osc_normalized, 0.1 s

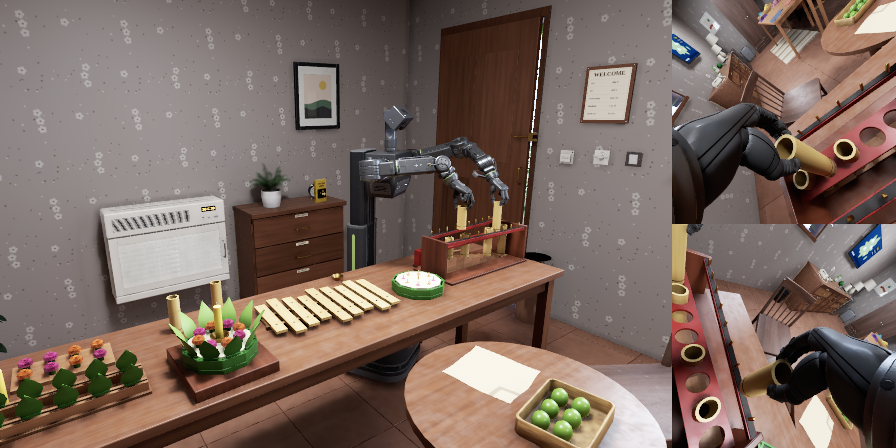R 521 -357 1095, 1 -1 -100, 99 10 1, 30, tips 12 17 105, 20 59 105, 5 60 106, -9 36 47, -18 35 43. L 618 -47 1063, 0 0 -100, -89 46 0, 29, tips 13 -19 104, 20 -60 105, 5 -62 105, -9 -36 47, -18 -35 43. Base. Camera 893 -2164 1488, -46 85 -25, 88 47 -1

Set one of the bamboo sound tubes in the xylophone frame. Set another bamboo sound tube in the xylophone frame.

[-0.036, 0.097, -0.077, 0.002, -0.003, 0.070, 0.62, -0.002, -0.008, 0.001, 0.000, 0.000, 0.000, 0.000, 0.000, 0.000, 0.000, 0.000, 0.000, 0.000, 0.000, 0.000, 0.000, 0.000, 0.000, 0.000, 0.000, 0.000, 0.64, 0.000, 0.000, 0.000, 0.000, 0.000, 0.000, 0.000, 0.000, 0.000, 0.000, 0.000, 0.000, 0.000, 0.000, 0.000, 0.000, 0.000, 0.000]
